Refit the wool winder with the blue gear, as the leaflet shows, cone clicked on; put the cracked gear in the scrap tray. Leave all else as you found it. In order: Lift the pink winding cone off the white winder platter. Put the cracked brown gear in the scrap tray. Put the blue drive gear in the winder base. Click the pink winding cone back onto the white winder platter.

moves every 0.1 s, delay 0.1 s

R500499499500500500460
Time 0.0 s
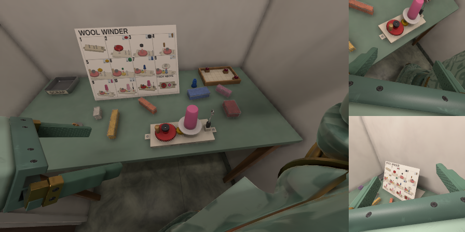C550 R560492347423507564564496577110e538468286 L469554277551574544575487435110e381549230 E470550

R497497501502501499500
R493494504504503497500
R487489509507504494500e478507499 L500499499
R483484512510506491500e469511499
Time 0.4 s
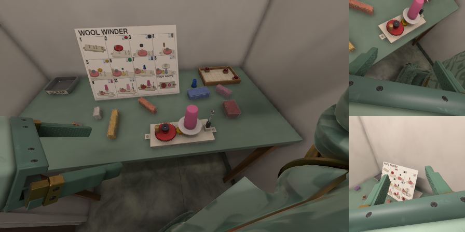C550 R557490349426507567566488574070e532469285 L469554277551574544575487435110e381549230 E470550

R480482513511508490500
R478481514512508489500
R479481514512508490500
R481481514512508491500e465531514
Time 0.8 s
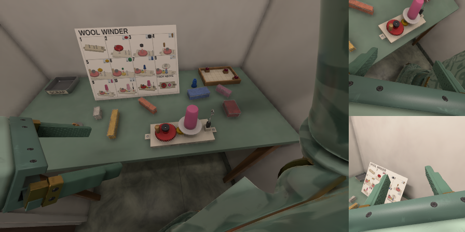C550 R548482355436506576570466562070e516478286 L469554276551574544575487435110e382549230 E470550

R481480513512508491500e465548533
R479481514512507489500e468558540
R476482515513507489500e479555534
R477480514513507490500
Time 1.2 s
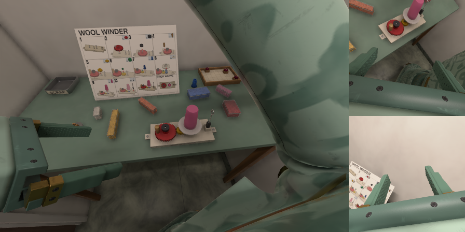C550 R539474361445501584570445546070e503499300 L469554276551574544575487435110e382549230 E470550

R478479513513508490500
R478481512513508490500e497546524
R478484512513508490500e504550528
R477486512514507489500e512550530
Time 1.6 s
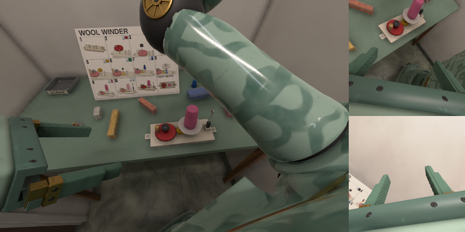C550 R529466366456493589564428526070e501519310 L469554276551574544575487435110e382549230 E470550

R476487509514507489500e519548529
R475490508513508490500e521543524
R475492506513504490500e517533516
R476495503512498489500e512521510
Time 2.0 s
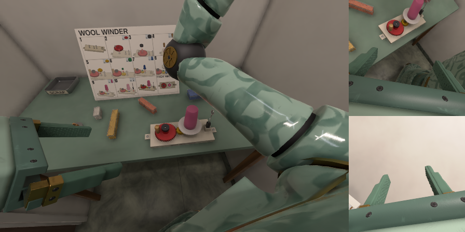C550 R517462370461481590551414504070e508537320 L469554277551574544575487435110e382549230 E470550

R478497501510493488500e509513507
R478499500510491488500
R478501499510490488500
R477502499509490488500
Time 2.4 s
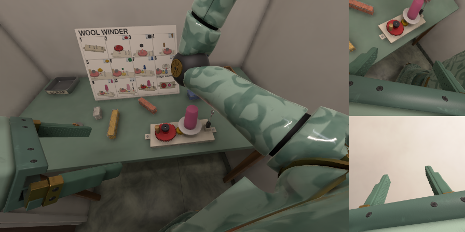C550 R508462370448477582537407497070e512542322 L469554277551574544575487435110e381549230 E470550

R476503498509490487500
R476505496510490487500
R476506495510490488500
R476508495509490488500
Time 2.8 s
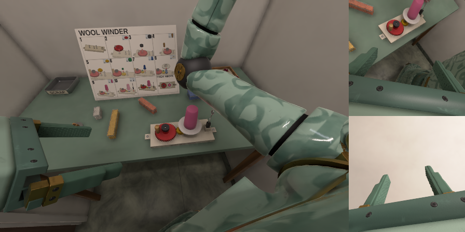C550 R497464369433477570520403487070e514545323 L469554277551574544575487435110e381549230 E470550

R476508495509490488500
R476509495509490488500
R476509494509490488500
R476509494509490487500
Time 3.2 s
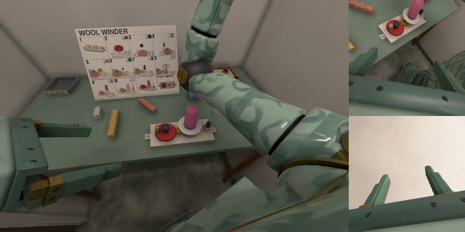C550 R486468367420482557505403476070e516547324 L469554277551574544575487435110e381549230 E470550

R477509494509490487500
R477510494509490488500
R477510495509490488500
R478509495508491488500
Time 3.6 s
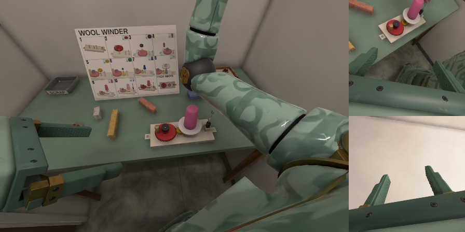C550 R475472365409492541490409460070e517547325 L469554277551574544575487435110e382549230 E470550

R482508495507492490500
R488506496505494493500
R493503498503497496500
R497500499
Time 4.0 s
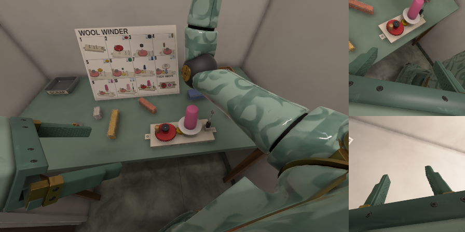C550 R470475363406498534485413453070e518545326 L469554277551574544575487435110e382549230 E470550

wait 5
R501499499
hold
hold
hold
B501500498
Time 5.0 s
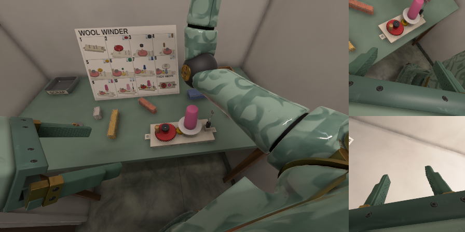C550 R470475363406498534485413454070e518545326 L469554277551574544575487435110e381549230 E470550

B502502490
B505504477
B508505464
B511506453
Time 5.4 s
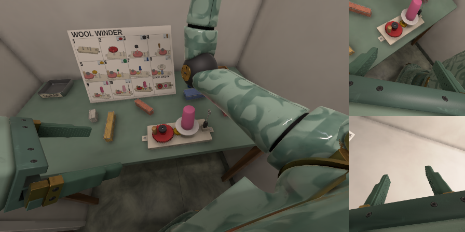C550 R470474363406498534485413453070e518545326 L469554277551574544575487435110e382549230 E470550

R501500500 B513508444
B515509436
B516510429
B517510424
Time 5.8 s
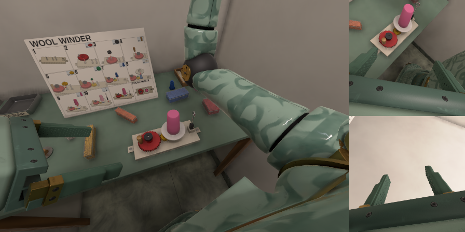C550 R470475363406498534485413453070e518545326 L469554277551574544575487435110e382549230 E470550

B518510423
B518511424
B517511427
B515509432
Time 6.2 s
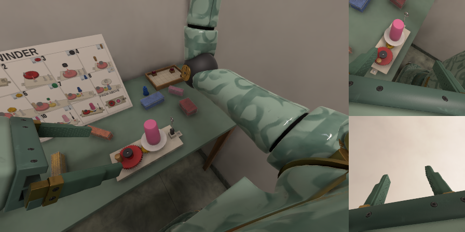C550 R470475363406498534485413454070e518545326 L469554277551574544575487435110e382549230 E470550

B514508439
B512507448
B509506459
B506505471
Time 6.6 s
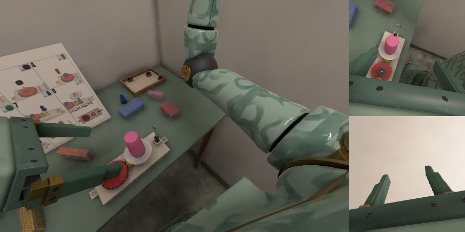C550 R470475363406498534485413454070e517545326 L469554277551574544575487435110e382549228 E470550

B504503483
hold
hold
hold
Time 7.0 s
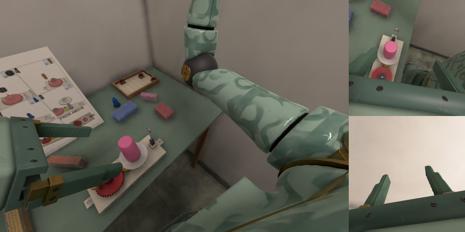C550 R470475363406498534485413454070e518545326 L469554277551574544575487435110e382549230 E470550

E501500
E515496
E543487
E578477
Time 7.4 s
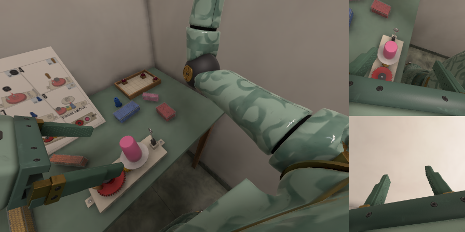C549 R478475365408498539482413455070e523545325 L472554278554574541571487430110e382549237 E474549

E608468
E627463
E631462
E618466
